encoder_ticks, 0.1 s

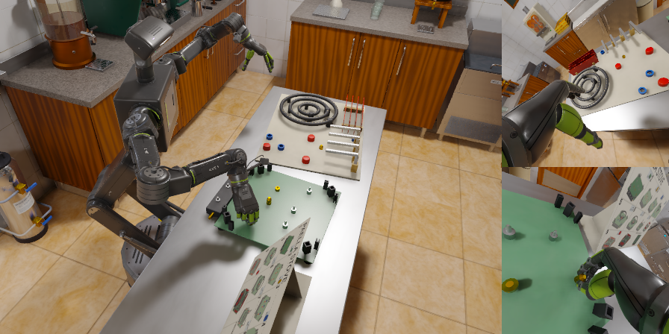R joints 108 72 -116 118 57 -94 113, 429 -412 949, 1 1 -100, 41 -91 -1, 4, tips 18 34 124, 26 58 127, 6 48 123, -10 43 56, -22 42 51. L joints 102 64 -63 116 82 -98 49, 437 274 1169, 0 0 -100, -100 0 0, 96, tips 15 12 123, 21 -106 124, 4 -106 125, -13 -107 122, -28 -104 102. Torso joints 410. Base. Camera 427 -1293 1948, 0 76 -65, 100 3 3
3279,2865,731,3396,2696,982,3339,4,18,34,124,26,58,127,6,48,123,-10,43,56,-22,42,51,3209,2776,1327,3370,2979,933,2606,96,15,12,123,21,-106,124,4,-106,125,-13,-107,122,-28,-104,102,410,0,0,2048

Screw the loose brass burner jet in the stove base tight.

3242,2746,750,3271,2839,843,3622,0,17,48,118,21,41,120,6,43,121,-10,43,56,-21,41,52,3204,2778,1326,3372,2977,937,2607,96,15,12,123,21,-106,124,4,-106,125,-13,-107,122,-28,-104,102,413,0,0,2048
